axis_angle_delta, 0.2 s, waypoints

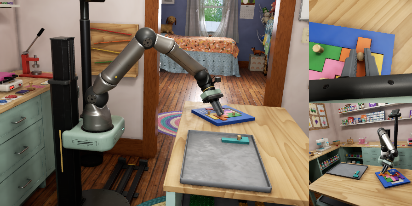R 650 78 44, 49 -41 -77, -65 -76 0, 13. Base. Camera 564 -1468 524, -15 95 -28, 99 16 3

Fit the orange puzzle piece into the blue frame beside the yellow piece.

position: 0.0 0.0 -0.2; gripper: 0.0
base: 0.0 0.0 0.0
